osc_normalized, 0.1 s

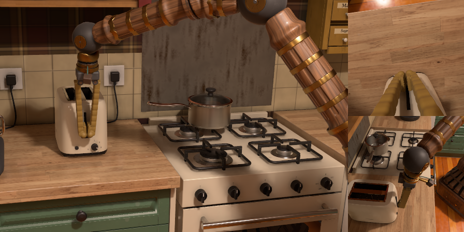R 1038 24 108, 13 -12 -98, 71 71 0, 0. Camera -18 1401 692, 45 -84 -29, -88 -48 3

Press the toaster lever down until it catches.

[0.000, 0.000, 0.000, 0.000, 0.000, 0.000, 1.00]
